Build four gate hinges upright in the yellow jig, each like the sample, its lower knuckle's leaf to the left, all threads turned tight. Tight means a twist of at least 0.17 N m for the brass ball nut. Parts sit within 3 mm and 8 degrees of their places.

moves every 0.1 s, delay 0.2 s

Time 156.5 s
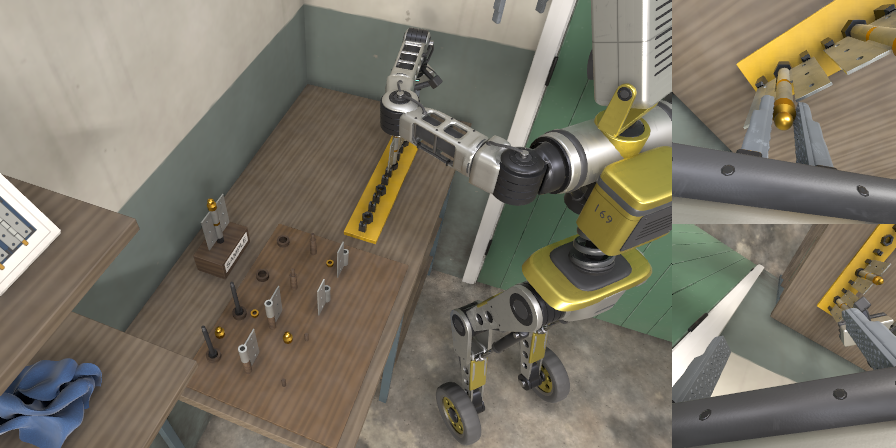C549 R604653538500600500408500460110e668616512 L551735558500600501405501469020e534682488

hold
hold
L500500500500500501511
hold
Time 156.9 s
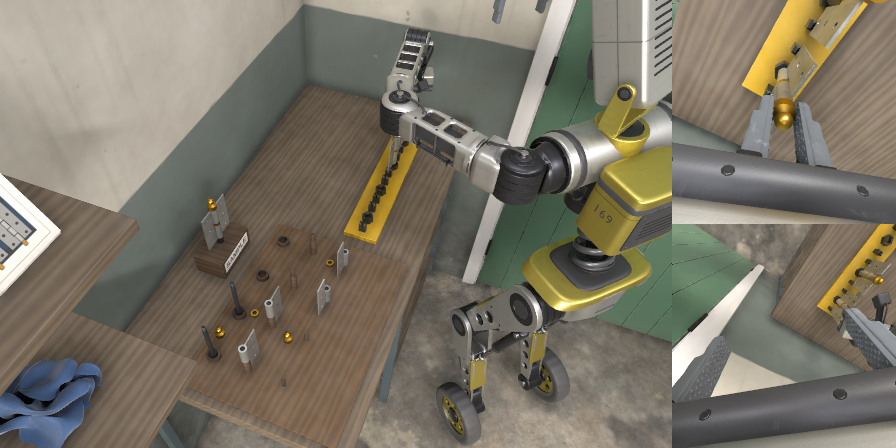C549 R603653539500600500408500460110e668616512 L551735558500600501400500504020e534682487

hold
L500500500
L500500500500498499500
L500500500500480499500
L500500500500457500500
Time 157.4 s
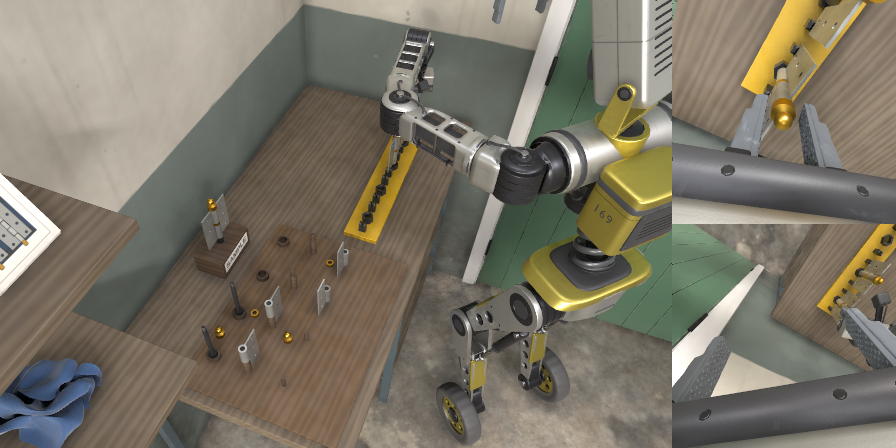C549 R603653539500600500408500460110e668616512 L551735558500600501400500504031e534682487

L500500500499444500500
L500500500500441500500
L500500500500441500500
L500500500500441500500
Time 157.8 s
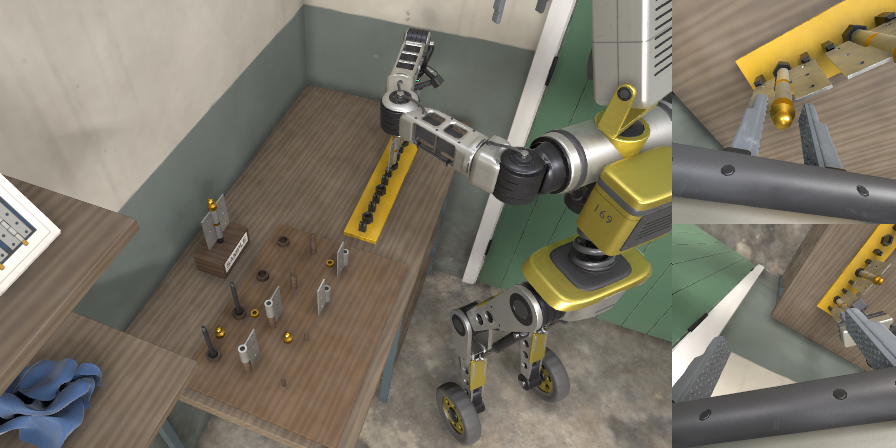C549 R603653539500600500408500460110e668616512 L551735558500600500418500443031e534682488

L500500500500440500500
L500500500500440500500
L500500500500441500500e499497498
L500501500501441500500
